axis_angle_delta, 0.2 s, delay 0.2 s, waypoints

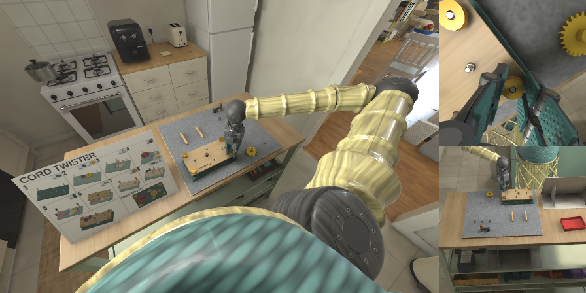R 472 -382 990, 0 0 -100, -86 -50 0, 23. Base. Head -36 50. Camera 113 -46 1594, 52 -38 -76, -59 -81 0

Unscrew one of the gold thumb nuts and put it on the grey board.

position: 0.0 0.0 -0.1; rotation: 0.00 0.00 1.00 46.6; gripper: 0.0
base: 0.0 0.0 0.0
